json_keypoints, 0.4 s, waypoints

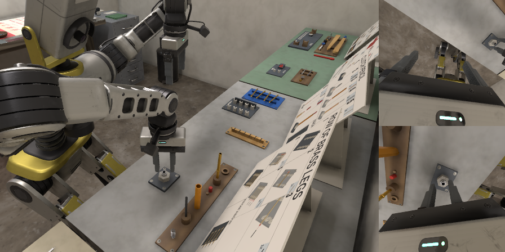R 358 -75 55, 0 0 -100, -96 -28 0, 30. L 305 178 219, 0 0 -100, 0 -100 0, 110. Base. Camera 553 -541 562, -21 78 -59, 96 28 2
{"right": {"points": [357.7, -74.8, 175.5, 382.2, -68.3, 55.5, 333.8, -82.2, 55.4]}, "left": {"points": [305.5, 177.9, 338.8, 305.5, 112.8, 218.8, 305.4, 242.8, 218.7]}, "base": [0.0, 0.0, 0.000]}

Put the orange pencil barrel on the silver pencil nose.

{"right": {"points": [403.4, -102.7, 243.9, 423.0, -86.0, 124.1, 384.9, -119.0, 123.8]}, "left": {"points": [305.5, 177.8, 338.8, 305.5, 112.8, 218.8, 305.4, 242.8, 218.8]}, "base": [-0.1, 0.0, 0.000]}
